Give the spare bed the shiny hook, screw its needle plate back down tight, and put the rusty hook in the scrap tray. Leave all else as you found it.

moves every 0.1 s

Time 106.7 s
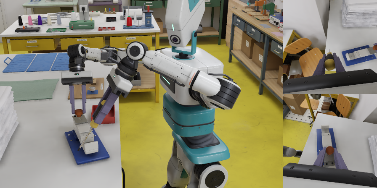C523 R433666595505584446400500490033e458635693 L462638522448584486474500597028e564609510

R479500551500510500500
R479500550500510500500
R479500550501511499500
R479500550501511499500
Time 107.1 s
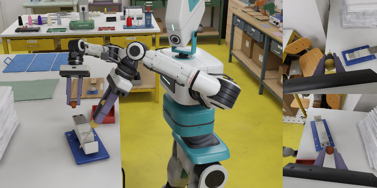C523 R423666617496584445400500507033e459637712 L462638522448584486474500597028e564609510

R480501549500510500500
R482506542500508500500
R486512533500507500500
R492522518
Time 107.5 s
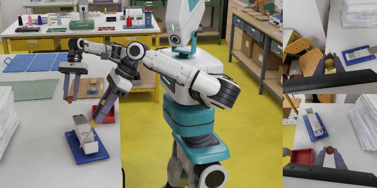C523 R416668632490583446402500518033e463640726 L462638522448584486474500597028e564609510

R498529505501501500500
R500533500
R500533499
R500531500
